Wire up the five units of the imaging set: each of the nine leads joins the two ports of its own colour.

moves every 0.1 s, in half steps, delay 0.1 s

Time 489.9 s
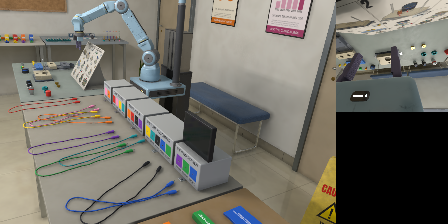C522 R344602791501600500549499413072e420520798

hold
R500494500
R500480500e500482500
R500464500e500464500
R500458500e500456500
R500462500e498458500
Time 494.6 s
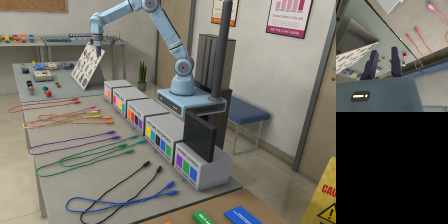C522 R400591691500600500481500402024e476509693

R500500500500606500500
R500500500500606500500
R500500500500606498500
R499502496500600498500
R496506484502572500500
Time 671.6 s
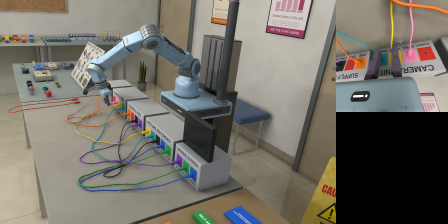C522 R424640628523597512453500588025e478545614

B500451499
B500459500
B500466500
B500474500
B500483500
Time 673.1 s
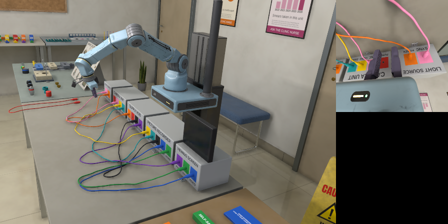C522 R398640651523597512454500589025e456552639

R400504507500502500500
R407504514500502502500
R425506526500502502500
R447510531
R465508525
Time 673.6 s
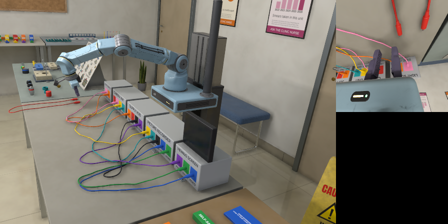C522 R374642656523597512456499590025e439567652

R480506517
hold
R498500502
hold
hold
hold
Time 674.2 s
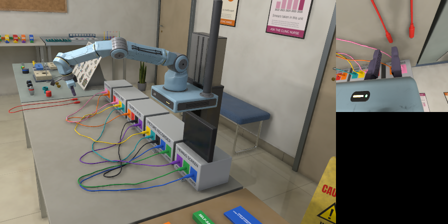C522 R371643659523597512455500590025e437569654

R502506502
R504514503500496500500
R508528503500492500500
R511540505500490500500
R511546505500492498500
R509542505500494500500
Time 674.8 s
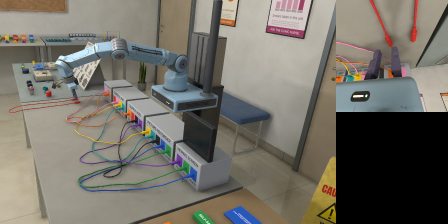C522 R373650660522597513450500587025e437572652

R504532503
R502522502
R500512500
R500504500
hold
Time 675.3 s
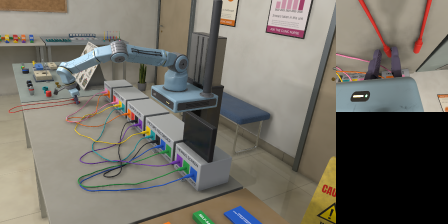C522 R373656660522597514449499586025e437574652

R500502500500500500476
hold
hold
hold
hold
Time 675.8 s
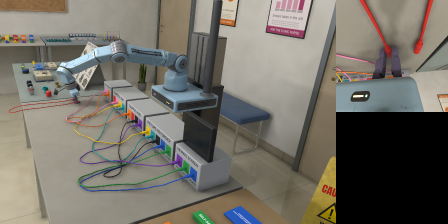C522 R374657660522597514449499586012e437574652

hold
hold
hold
R500488500
R502476500
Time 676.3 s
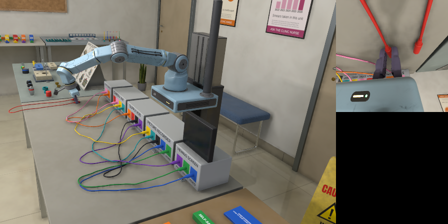C522 R373656660522597514449500586012e437573652

R502456500
R502440498
R513436488
R527446476
R547470456500502498500
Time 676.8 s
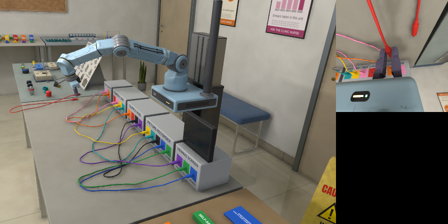C522 R377641658522597513449500586012e442563649

R563488440
R572498430
R574500430
R578502428
R577500426
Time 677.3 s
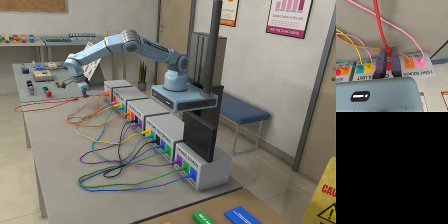C522 R396640639522597513449500586012e458555635

R576500428500502500500
R576500428
R576498428
R576500428
R576500428
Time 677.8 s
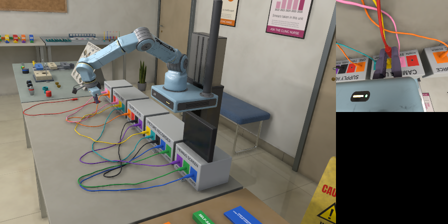C522 R417640619522597513450500587012e476551624

R574500430500502500500
R576500430
R576500428
R576500428
R574500430500502498500
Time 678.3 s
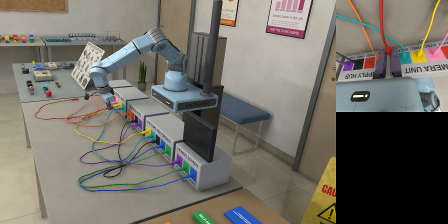C522 R438640599522597513451500587012e493550617

R572502432
R571506441
R560516462
R546524484
R528524500
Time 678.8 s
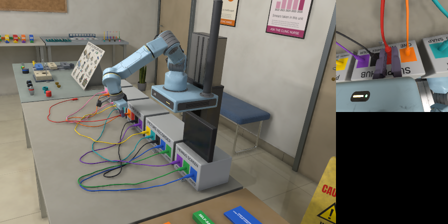C522 R456644586523597513452500588012e506552613

R517516504
R506508503
hold
hold
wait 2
R504500503
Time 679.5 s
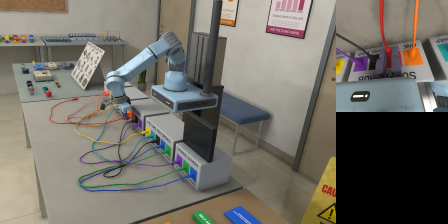C522 R457645587523597513452500588012e507553613

R507502507
R509502507
R511500507
R513500506
R513500506
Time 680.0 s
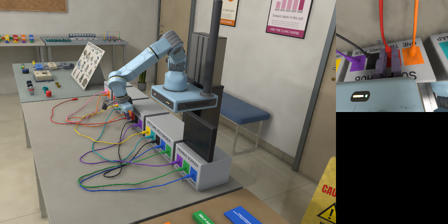C522 R460646589523597512452500588012e509551613

R513500508
R517502510
R517502510
R515502510
R515502510
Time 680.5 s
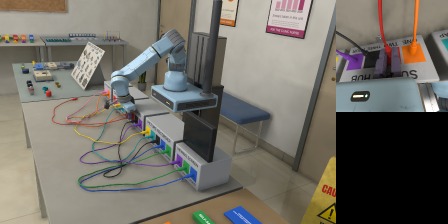C522 R461645589522597512452500588012e512550613

R517502510
hold
hold
R509502505
R502502502
R498502500
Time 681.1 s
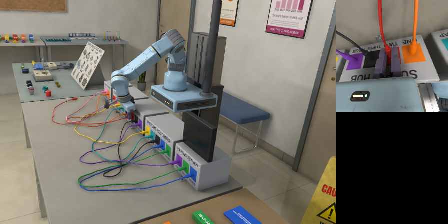C522 R461645589522597512452500588012e511550613

R496502499
hold
hold
R496500499500500502512
hold
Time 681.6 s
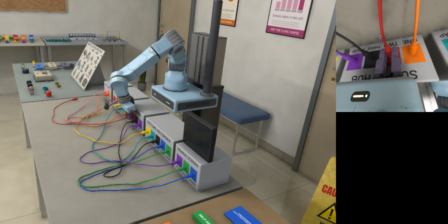C522 R461646589523596513452500588012e510551613

hold
hold
hold
hold
R496492501
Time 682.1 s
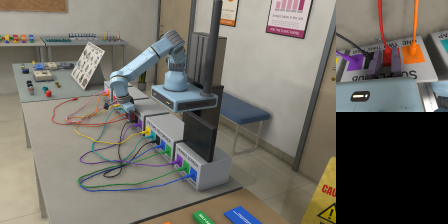C522 R461646589523597513452499588024e510551613

R490482501
R473476513
R457476530
R437484546
R427496558500498500500
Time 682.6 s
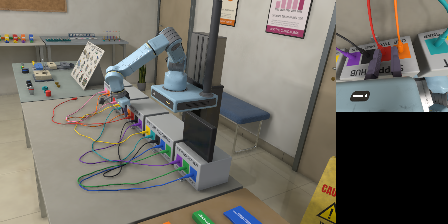C522 R452640595522597513452500588024e504547616

R421500564
R420500569
R422500566
R420502567
R422500566500498500500
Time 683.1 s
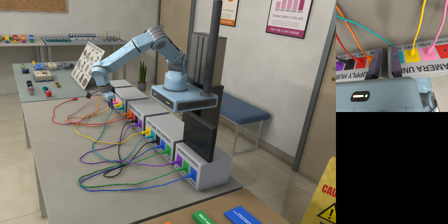C522 R430640614523597513451500587024e486548621

R422500566
R422500566
R421500564
R421500564
R420502569
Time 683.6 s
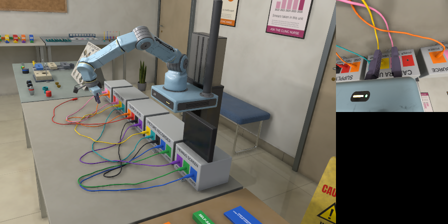C522 R408640632523597513450500587024e468551630

R420502569500498500500
R420500567
R420500567
R422500566
R422500566
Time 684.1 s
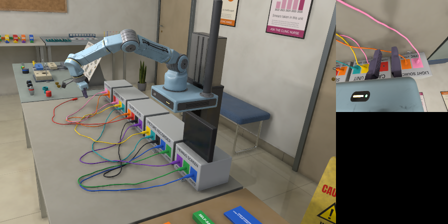C522 R386640651523596513449500586024e449558643

R423502564500498502500
R423502564
R431504559
R442506550
R456506538
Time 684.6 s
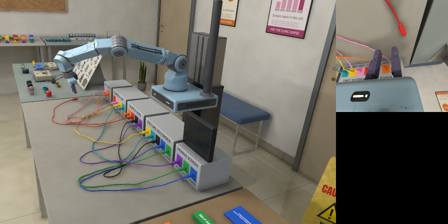C522 R367641667522597514449500586024e434569660

R471504524
R482504514
R493502505
hold
R500500500
